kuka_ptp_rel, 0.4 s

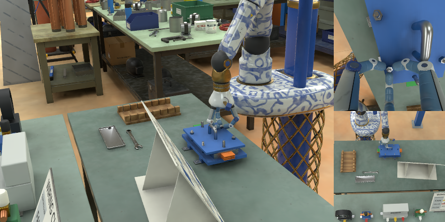R joints -72 33 -36 124 -143 -32 -131, 345 249 63, 1 1 -100, 76 -65 0, 18, tips 0 -17 133, 15 8 132, -15 8 132. Torso joints 593. Base. Camera 969 1516 703, -29 -88 -37, -94 33 -5

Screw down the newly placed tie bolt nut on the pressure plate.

PTP_REL {A1 7.68, A2 -2.20, A3 9.28, A4 -0.20, A5 -9.93, A6 2.46, A7 -35.31}
GRIP(8.3)
SET_thumb({thumb_x 0.0, thumb_y 5.2, thumb_z -0.1})
SET_index({index_x -4.1, index_y -2.0, index_z 1.1})
SET_middle({middle_x 4.2, middle_y -2.2, middle_z -0.2})
